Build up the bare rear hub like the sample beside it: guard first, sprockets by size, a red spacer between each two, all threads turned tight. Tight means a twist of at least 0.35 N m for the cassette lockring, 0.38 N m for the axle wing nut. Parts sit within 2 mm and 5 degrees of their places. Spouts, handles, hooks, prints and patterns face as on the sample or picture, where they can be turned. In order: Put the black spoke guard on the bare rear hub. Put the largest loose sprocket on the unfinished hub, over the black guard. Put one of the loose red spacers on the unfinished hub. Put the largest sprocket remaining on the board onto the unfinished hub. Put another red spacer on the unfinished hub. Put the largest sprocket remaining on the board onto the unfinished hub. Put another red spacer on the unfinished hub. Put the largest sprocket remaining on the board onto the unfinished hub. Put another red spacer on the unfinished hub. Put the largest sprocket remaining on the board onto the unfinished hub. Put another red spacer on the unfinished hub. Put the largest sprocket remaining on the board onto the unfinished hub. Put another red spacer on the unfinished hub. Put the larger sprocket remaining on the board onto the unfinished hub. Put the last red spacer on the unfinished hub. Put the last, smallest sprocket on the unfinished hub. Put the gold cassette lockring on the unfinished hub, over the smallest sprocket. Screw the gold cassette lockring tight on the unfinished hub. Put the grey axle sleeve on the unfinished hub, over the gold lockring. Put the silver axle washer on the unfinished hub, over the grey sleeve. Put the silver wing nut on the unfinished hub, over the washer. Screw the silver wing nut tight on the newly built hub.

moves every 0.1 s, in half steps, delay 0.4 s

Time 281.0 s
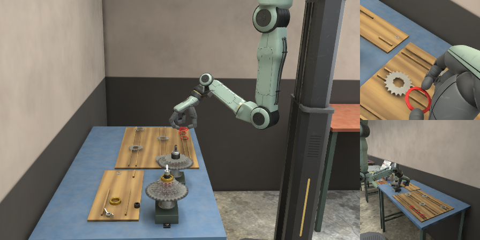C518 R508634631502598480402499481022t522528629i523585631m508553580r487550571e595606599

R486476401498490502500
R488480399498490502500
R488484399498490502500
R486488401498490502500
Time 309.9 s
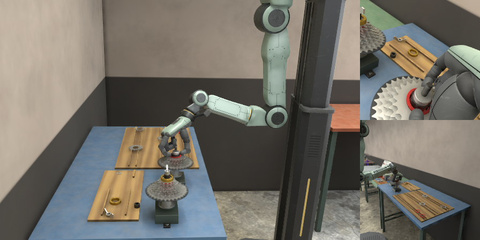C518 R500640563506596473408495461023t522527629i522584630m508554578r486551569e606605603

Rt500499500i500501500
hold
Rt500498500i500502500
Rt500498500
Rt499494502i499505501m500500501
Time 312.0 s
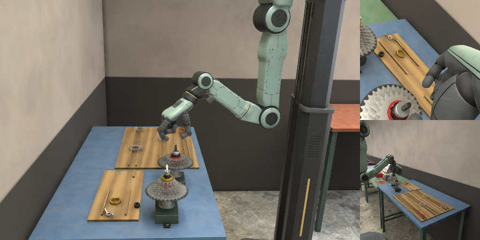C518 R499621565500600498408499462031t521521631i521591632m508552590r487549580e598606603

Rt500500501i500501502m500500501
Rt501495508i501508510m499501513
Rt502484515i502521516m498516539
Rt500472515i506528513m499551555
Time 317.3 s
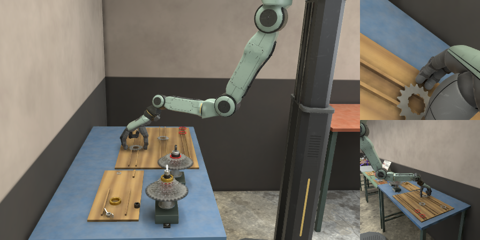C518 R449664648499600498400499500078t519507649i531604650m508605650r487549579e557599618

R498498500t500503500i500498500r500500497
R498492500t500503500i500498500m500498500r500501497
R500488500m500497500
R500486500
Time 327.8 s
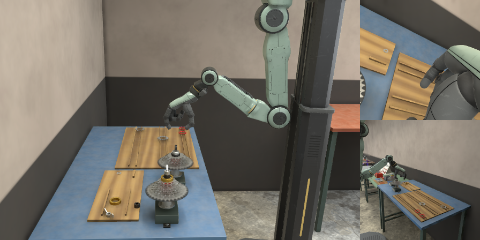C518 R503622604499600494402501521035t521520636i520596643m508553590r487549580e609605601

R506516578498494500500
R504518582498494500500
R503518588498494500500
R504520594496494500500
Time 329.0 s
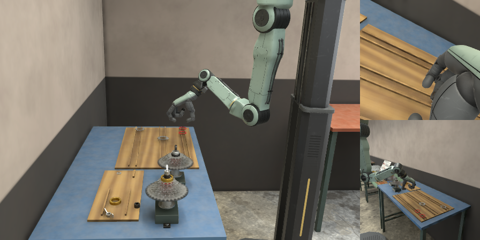C518 R506635662500599484400501505031t521521630i521591632m508553590r487549580e588606608

R505542592498494500500
R505542584498494500500
R504544574
R503548564500498500500
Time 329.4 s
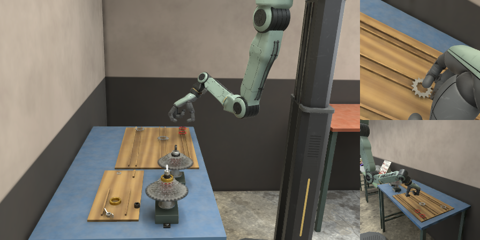C518 R507643684500598480400500500031t521521630i521591632m508553590r487549580e579603625

R503548550500498500500
R503544532
R502534516
hold
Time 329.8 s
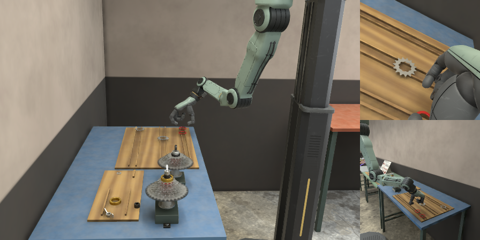C518 R508653702501597477400500496031t521521630i521591632m508553590r487549580e574596642

hold
hold
R500500500
R500508500
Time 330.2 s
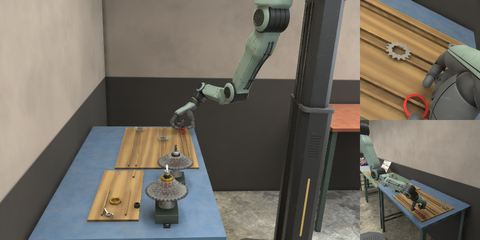C518 R509662709501597477400500495031t521521630i521591632m508553590r487549580e572591651

R500518500
R498524500
R500522500
R500516500
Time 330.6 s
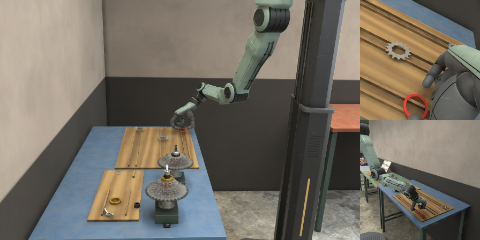C518 R509662709501597478400500495031t521521630i521591632m508553590r487549580e572592650

hold
hold
hold
Rt501504498i501497498
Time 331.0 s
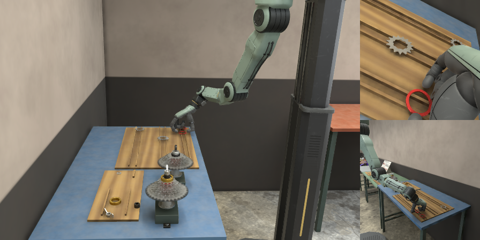C518 R509667709501597477400500495031t521521630i521591632m508553590r487549580e571591652

Rt501507498i501493498
Rt500510499i501490499
Rt500501499i500499499m500500499
Rt500503499i500498499m500500496r500500497
Rr500500496
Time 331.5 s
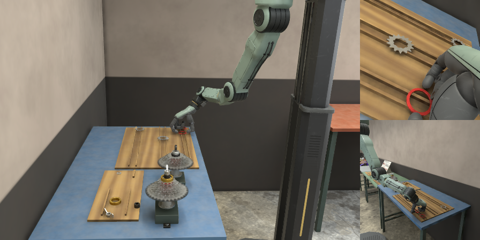C518 R509667709501597477400500495029t522523629i522589631m508553590r487549580e571591652

Ri500497499m500500496
R500496500t500503499m500500496r500500497
R500490500i500496499m500500496r500500497
R500482500m500500496r500500497
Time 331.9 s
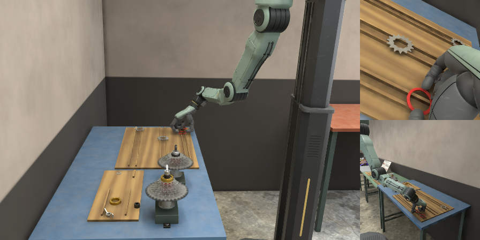C518 R509667709501597478400500495023t522527628i522585630m508553587r487549578e571591652

R500482500m500500496r500500497
R500490500
Rm500501498r500501498
hold
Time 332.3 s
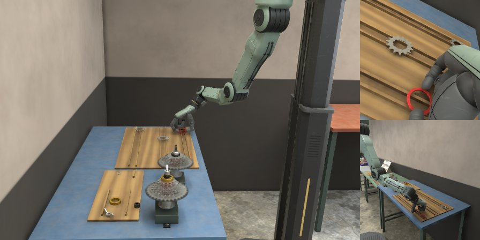C518 R509666709501597478400500495023t522527628i522585630m508553582r487549574e571591652

hold
R499480490r500501498
R500460478500498500500
R498450458
R496448438500498500500
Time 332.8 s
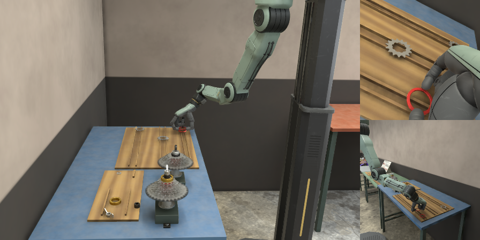C518 R509664709501597477400500495023t522527628i522585630m508554578r487550571e571591651

R496450420498496500500
R495452410498494500500
R494454406498494500500
R494458404498494500500
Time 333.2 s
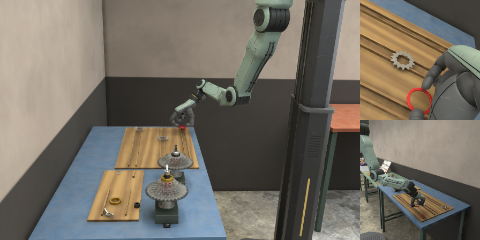C518 R508653700501598478400500494023t522527628i522585630m508554578r487550569e574596642

R494464402498494500500
R494466400498494500500
R494468400498494500500
R494470400498494500500
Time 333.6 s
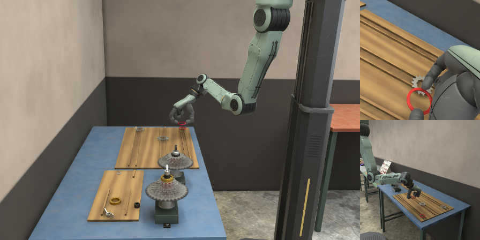C518 R507644683502598479400499490023t522527628i522585630m508554578r487550569e577601630

R494472400496494500500
R494474400496494500500
R494474400498492500500
R494476398498492500500
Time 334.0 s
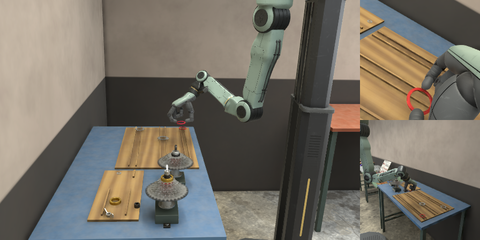C518 R506636661502598479401499486023t522527628i522585630m508554578r487550569e582605617

R494478398498494500500
R494480398498494502500
R494482398498494502500
R496484398498494500500
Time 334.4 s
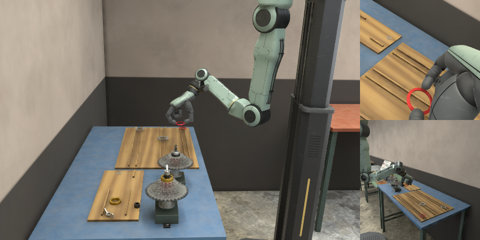C518 R504630638504598479402499481023t522527628i522585630m508554578r487550569e588606606

R494484398496494500500
R492486398496494502500
R494490398498494502500
R494492400
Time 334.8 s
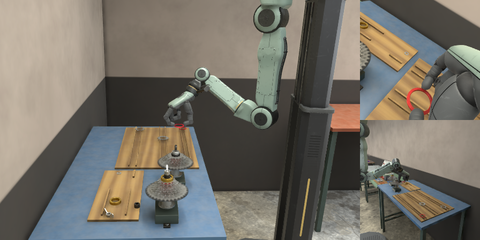C518 R503626613505598479403500476023t522527628i522585630m508554578r487550569e597606599

R494496402498496502500
R494498402498496502500
R492504406498496500500
R493510412498496500500
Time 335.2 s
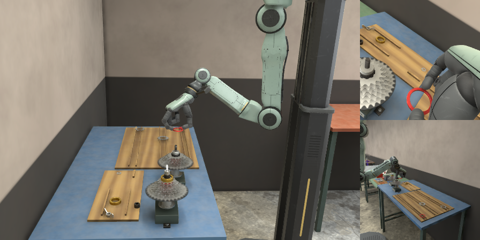C518 R502623593505598479404499472023t522527628i522585630m508554578r487550569e601606599

R495516432
R495522454
R498518476
hold
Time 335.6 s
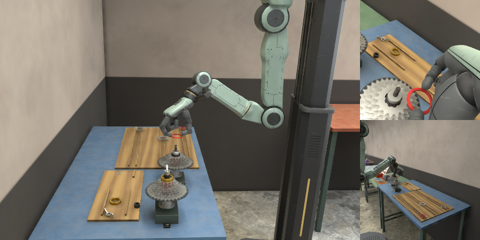C518 R501623572505598480405499470023t522527628i522585630m508554578r487550569e602606602

hold
R500516502
R500532500
R500538500500500502500
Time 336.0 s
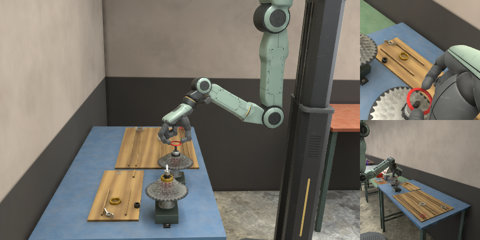C518 R500627563505598479405499469023t522527628i522585630m508554578r487550569e602606603

R500538500
R500534500
R500530500
R500518500
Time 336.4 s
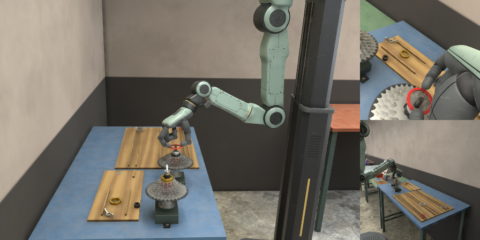C518 R500631563505598479405498469023t522527628i522585630m508554578r487550569e604606604

hold
hold
hold
Rt500502500i500498500
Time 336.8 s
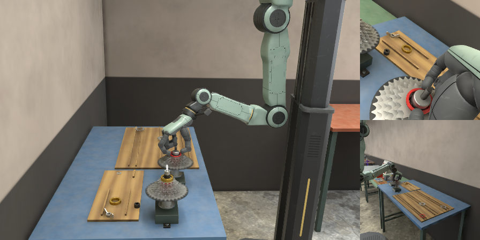C518 R500639563505598479405498469023t522527628i522585630m508554578r487550569e606605604

Rt500500499i500499500
Rt500499500i500501500
hold
Rt500498500i500502500
Ri500502500
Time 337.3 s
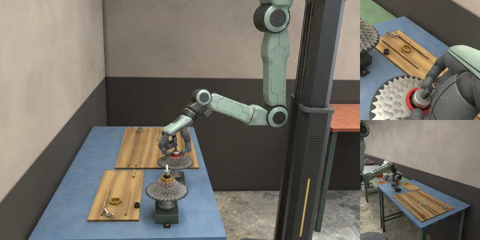C518 R500639563504598479405498469023t522527629i522585630m508554578r487550569e607605604

Rt499496502i499505502m500499502r500499502
Rt499496502m500499506r500499506
Rm500499508r500499507
Rm500500507r500499507
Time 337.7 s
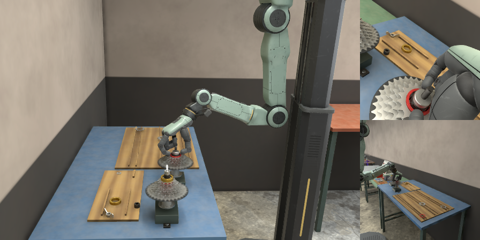C518 R500639563504598479405498469025t522526628i522587630m508554578r487550569e607605604

R500492500t500499501m500500504
R500474500
R500452500506500501500m500500501r500500501
R502438498519500504500m500500501r500500501
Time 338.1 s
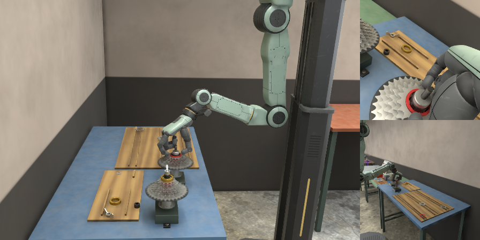C518 R500639563504598479405498469031t521522630i521591632m508552585r487549575e607605604

R500438500527500505500m500500502r500500501
R497444510527500505500r500500501
R497460514520500502500
R499482508
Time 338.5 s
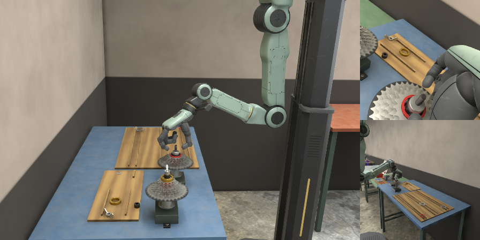C518 R500631563503598483405498469031t522521631i521591632m508552588r487548578e605606604

R500496502502500500500
R500500500
hold
Rt500500501i500501502m500500501
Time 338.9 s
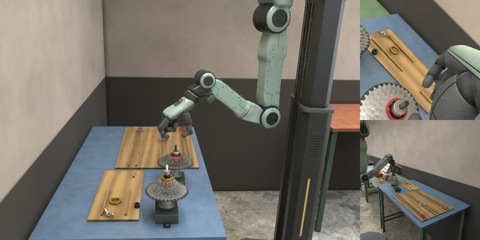C518 R500621566500600500405500469031t522521631i521591632m508552590r487548579e597606603

Rt501495508i501509510m499501513
Rt502482516i502521517m498516539
Rt499472515i506528514m499551555
Rt500473508i506520506m501567544
Rt498483501i507508501m502550519
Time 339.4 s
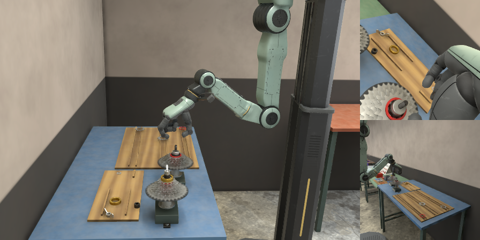C518 R500621566500600500405500469032t522521632i521592634m508552590r487548579e597606603

Rt498493499i504504499m502528502
Rm501511499
Rm500507500
hold
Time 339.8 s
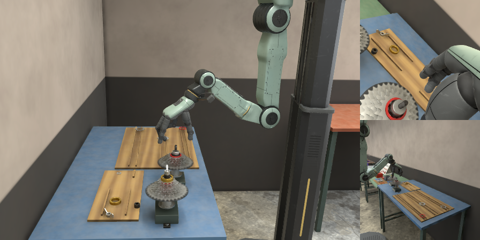C518 R500621566500600500405500469110t522489648i528622650m507614650r487548579e597606603

hold
hold
hold
hold
hold
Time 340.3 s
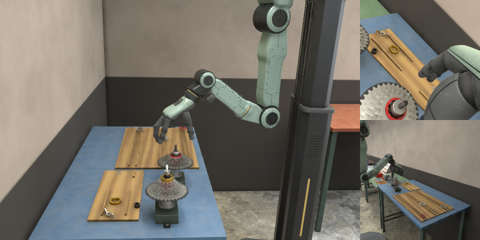C518 R500621566500600500405500469115t520487647i530621650m508626650r487548579e597606603

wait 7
R496496524t500508501i501499499m500496500
R493492551500504500500t500512501i501495499m500493500
R490496575500508500500t500513501i501493499m500490500
R485502592500508500500t499512500i500494498m500489500
R484508602500510500500t499511500i500493499m500489500
R485512606500510500500t500506500i500492500m500489500
R485516606502512500500t500505500m500490500
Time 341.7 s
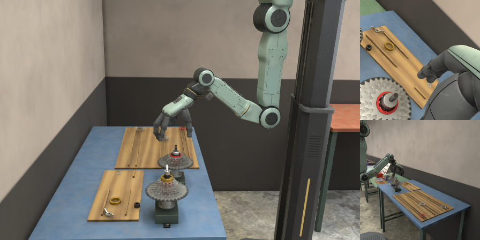C518 R498620576500600500404500472099t520499649i531615651m508619650r487548579e598606603

R483518606502514500500t500503500i500494500m500495500
R483520606502514500500t500501500i500499500m501500500
R485522608502514502500t500510500i500495500m500496500r500500499
R485524606502514502500t500501500i500498500m500498500r500500501
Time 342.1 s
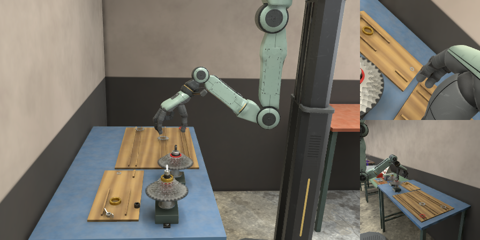C518 R495622599500600499402500479078t520508649i531606650m508605650r487548579e598606601

R485526604502514500500t500506500i500496500m500496500r499500500
R483528604502514500500t500496500i500500501m500501500r500500501
R483530604502514500500i500501500m500501500
R484534602502514500500i500501500m500501500
